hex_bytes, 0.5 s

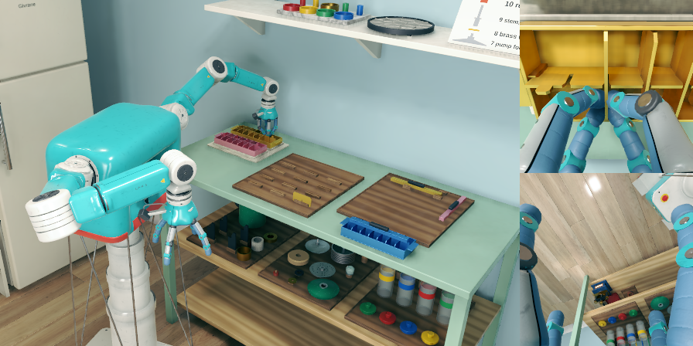R -178 800 1211, 0 100 0, 36 0 93, 126, tips 0 -73 123, 72 0 123, 0 72 123, -72 0 123. L 52 959 2323, 0 100 0, -99 0 -12, 0, tips 0 7 122, 7 0 122, 0 -7 122, -7 0 122. Base. Camera 1006, 1 44 90, 100 -2 0

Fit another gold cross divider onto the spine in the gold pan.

8008008008008008000008008008008008008008008008008008008008228036DF7FD80181DE5D8008E285091F8068828006DC8876E980687A800800800
